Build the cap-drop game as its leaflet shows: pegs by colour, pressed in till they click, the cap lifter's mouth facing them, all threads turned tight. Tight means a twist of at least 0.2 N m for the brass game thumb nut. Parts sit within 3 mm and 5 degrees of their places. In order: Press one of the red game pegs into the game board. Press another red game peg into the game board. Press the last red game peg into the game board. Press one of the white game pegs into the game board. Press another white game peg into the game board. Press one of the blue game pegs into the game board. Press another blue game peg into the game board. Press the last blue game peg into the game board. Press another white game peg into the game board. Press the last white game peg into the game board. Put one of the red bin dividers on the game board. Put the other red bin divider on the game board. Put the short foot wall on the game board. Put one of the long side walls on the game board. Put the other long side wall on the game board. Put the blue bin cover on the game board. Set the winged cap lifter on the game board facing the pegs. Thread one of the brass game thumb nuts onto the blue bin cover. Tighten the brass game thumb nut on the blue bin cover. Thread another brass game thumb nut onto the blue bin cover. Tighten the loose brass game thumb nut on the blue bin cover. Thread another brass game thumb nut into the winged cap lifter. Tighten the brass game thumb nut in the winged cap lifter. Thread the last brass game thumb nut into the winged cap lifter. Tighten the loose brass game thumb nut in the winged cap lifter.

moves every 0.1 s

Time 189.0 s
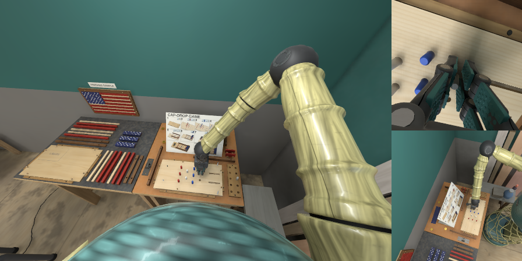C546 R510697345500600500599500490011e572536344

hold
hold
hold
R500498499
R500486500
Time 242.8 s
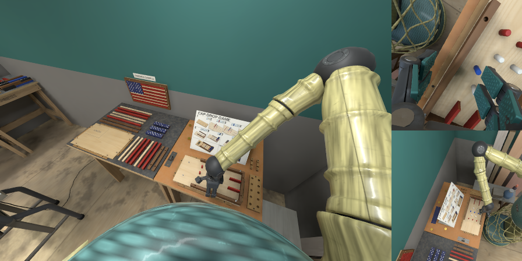C546 R522681312500600500511500599069e601535336

hold
hold
hold
hold
R501494511
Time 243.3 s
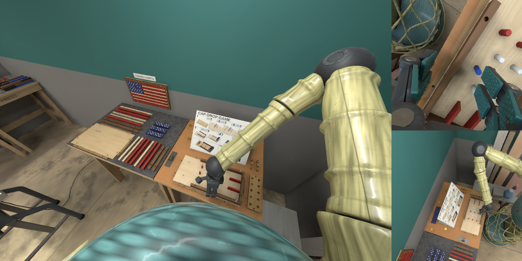C546 R522681312500600500511500599069e602535336

R503488523500501500500
R505481535e507474487
R506477542500502500500e510474485
R507475547e511476485
R507475548500502500500e512481486
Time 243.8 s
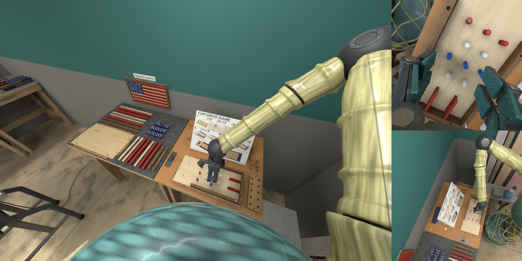C546 R525671331500600500513500599069e606523330

R507475548e513487487
R507474548500501500500e515491488
R507474548500502500500e513495491
R506475547e510497493
R506476547501502500500e508499495
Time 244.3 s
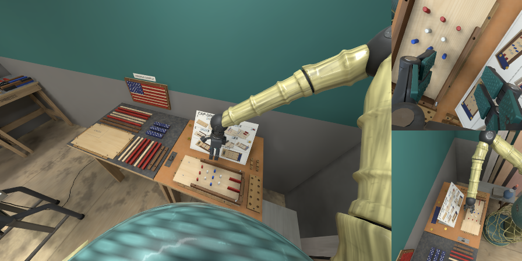C546 R529657357499600499516501599069e612519324

R507475548e505501497
R507475547500502499500e504501499
R507475547e500502501
R507475548501502500500e499501501
R506476548e498503503
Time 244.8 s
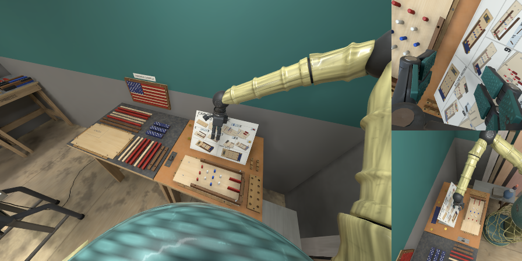C546 R533643383500600500519501598069e614519323

R506476548501502500500e495505505
R506478549e491507508
R507481550500502500500e490509510
R507484551e486511513
R508488551501501499500e484514514
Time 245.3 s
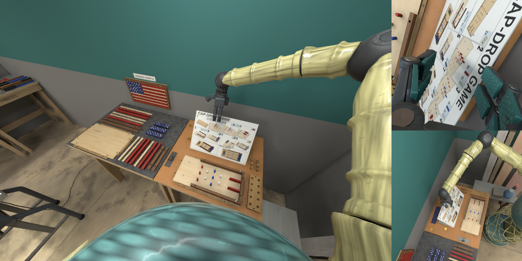C546 R537632410499600499522501598069e610524328

R507492553501502499500e481518516
R508499553501502500500
R507506552
R507520546501502499500
R504533539e476537519
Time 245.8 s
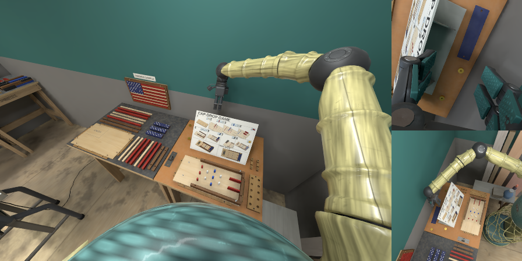C546 R541633437500600499525501597069e597537338

R502545526501502500500e483539516
R502552515502502500500e489536512
R501555506e493533509
R500555501502501499500e494531507
R500556499501502499500e493531506
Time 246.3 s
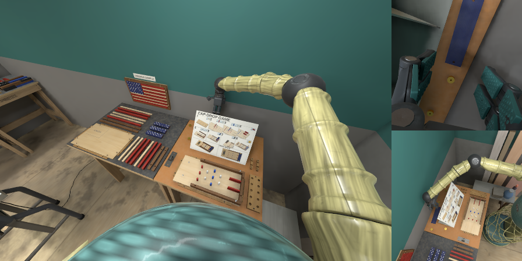C546 R542660445500600499528500596069e590557345

R499556499e492534506
R499555500501502500500e493535504
R500554499501502500500
R500551499501502500500
R500545499
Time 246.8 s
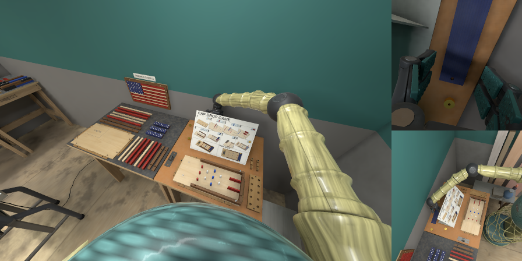C546 R542689445500600500531500595069e585576347

R501533499500501500500
R501522499
R499510500
R498503500
hold
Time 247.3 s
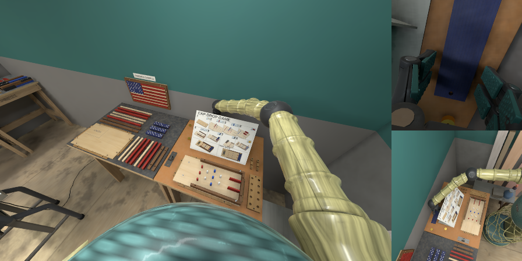C546 R542699445500600499532501595069e582583348

hold
R498503501501498500500
R495506502500496500500
R496509501
R499509500500499500460
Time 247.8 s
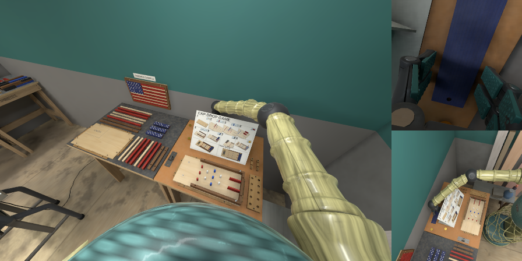C546 R540702445500600499528501596069e580586348

R501505500501500500460
R500501500501500500460
R500499500500500500490
R499499500500500500490
R499493500500500500490e502497501
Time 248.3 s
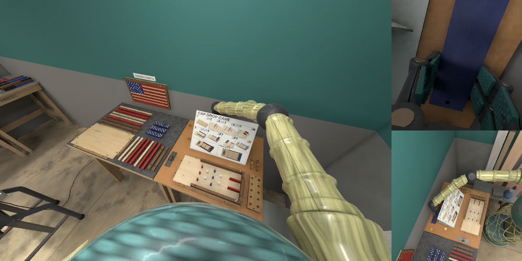C546 R540703446500600500528500596055e580587348

R500485500e505490500
R500475500e508483500
R500467499e511476499
R499457499
R499448500
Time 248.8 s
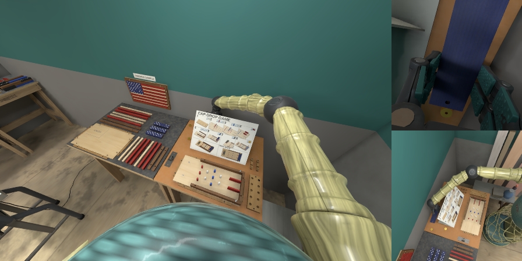C546 R540689445500600501528499596055e585576347

R500445500e510464497
R500444500e510466496
R501445500e509467495
R500444500e508467494
R500444499e506469495
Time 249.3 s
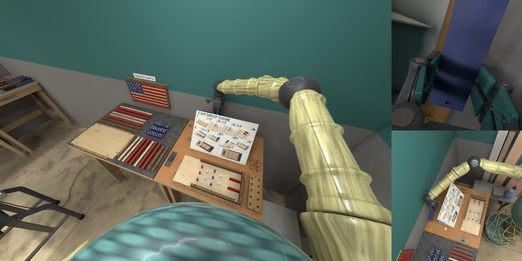C546 R541659445500600500528500596055e590556345

R499445497e506468493
R500447490e511466490
R501450481e516462486
R502460468e524462481
R503471457e529464478
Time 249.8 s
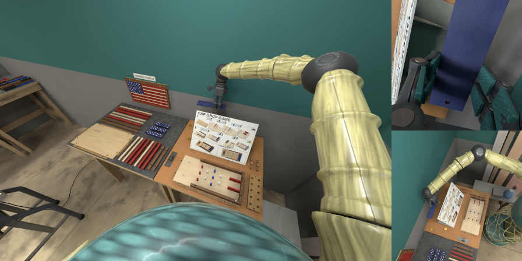C546 R541633437500600501528499596055e598536338

R504485449499500500500e532469476
R505496446e531474476
R505505445e529479477
R505509447e527485479
R506514446499503500500e524488481
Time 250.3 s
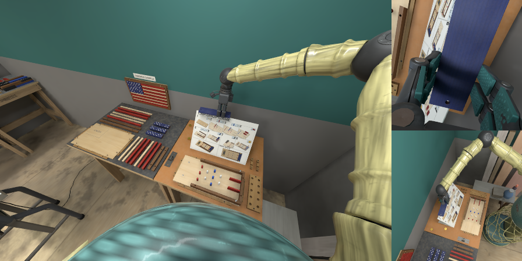C546 R543631410500600501528499596055e614522325

R505519448499507500500e520489483
R504523449499514500500e514489486
R504526451499522500500e508489489
R503527453499525500500e503488491
R504528454499526501500e500489493
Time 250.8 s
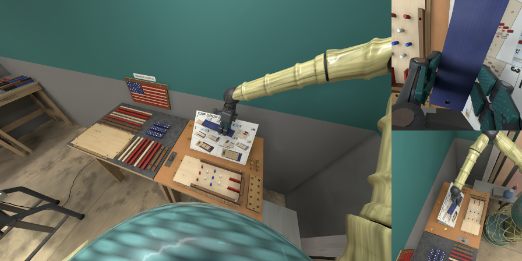C546 R546643383501600501556499583055e620516318

R504528454499526500500e498490495
R504528453499526500500e495490497
R504528453499525500500e491490499
R503528453500526500500e486491502
R503529454500526500500e483492505
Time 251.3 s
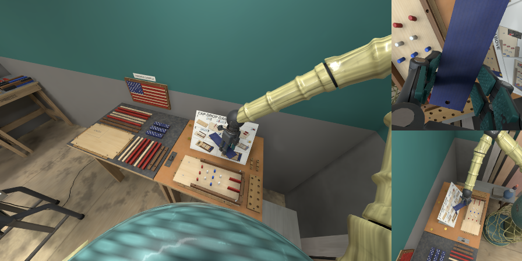C546 R548659358500600500588500547055e616510317

R503528454499526500500e480493507
R504527454499525500500e479497509
R504527455500525500500e486503510
R504526456500525500500e505518509
R504527456499525500500e519531509
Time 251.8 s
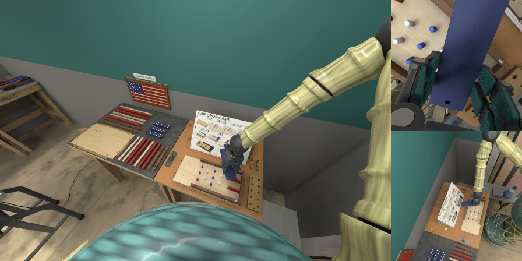C546 R551673333500600500600500502055e610511321

R505526459499523500500e528538506
R504523462500521500500e531541503
R502518469500517500500e527536501
R501512479500512500500e519526500
R500507489500507500500
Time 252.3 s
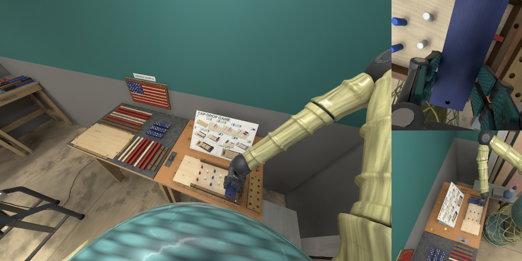C546 R552685315500600500595500468055e623530323

hold
R500500499
hold
R501499499
R508500497
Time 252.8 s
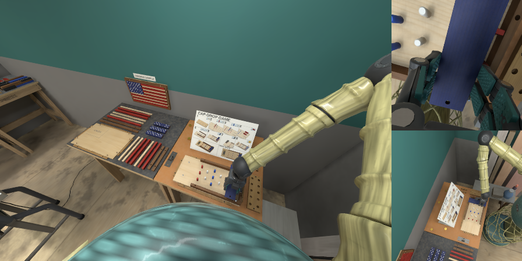C546 R552685314500600500594500466055e625532323

R517501494500500499500
R520502492
R519501493
R512501495
R504501498
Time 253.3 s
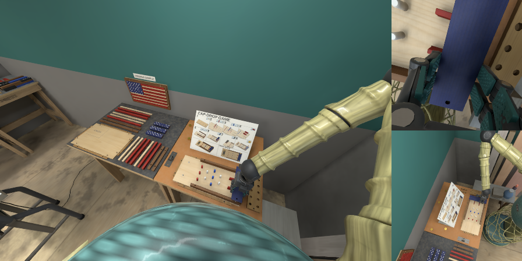C546 R561686311500600500594500466055e632531317

R499502500
R499502500
R500502499
R501502499501500500500
R500502500
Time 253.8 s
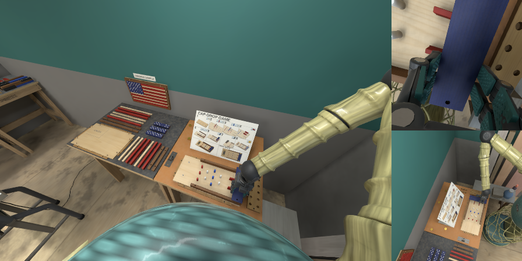C546 R561687311501600500594499466055e632533318

hold
R499502501
R499503500
hold
R500501500
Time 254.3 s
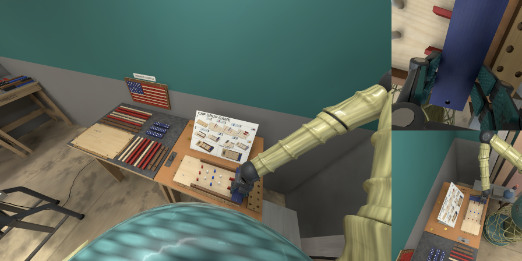C546 R561689311501600501594499466055e633535318

hold
hold
R499503500
R500506500
R500507500
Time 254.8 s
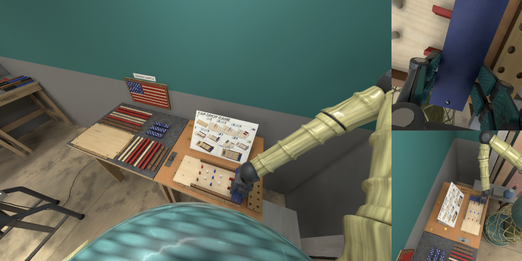C546 R561690311501600500594499466055e633536319

R500507500500500500514
hold
R499501500
hold
hold
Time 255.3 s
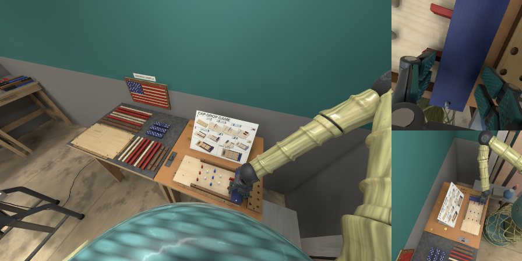C546 R561692311501600500594499466069e633538319

R500500500
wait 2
R500491499
R497484501500500500486
R486487508e482484507
R474496515e472495518
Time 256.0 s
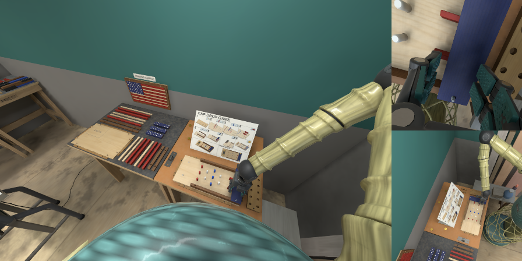C546 R557688313501600501594500466055e630533320

R463500522e465501524
R457501525
R455501525
R455501525
R454500526
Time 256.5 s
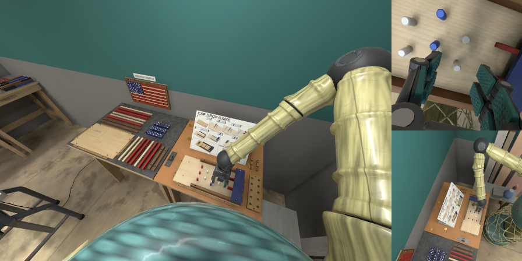C546 R534688326501600500594499466055e609534333

R453501526
R454501526
R455500526500500501500
R455500526e468509512
R455501526e470512511
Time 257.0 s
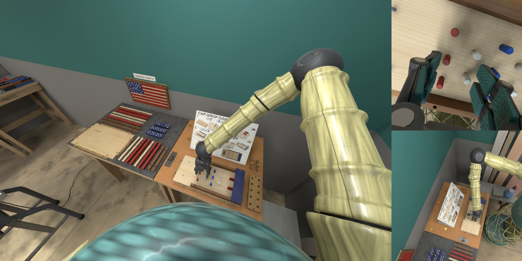C546 R510689341501600500594499466055e587537341

R454501526e469512510
R455500526e469512509
R455500526e470515509
R455501526e470515508
R455501526500501501500e469517507
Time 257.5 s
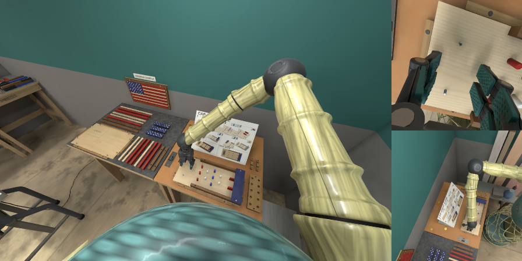C546 R485689355501600500594499466055e570545346

R456501526e470518506
R455502527e469518505
R455504525e467518504
R459505523e469519503
R466508520e473521503
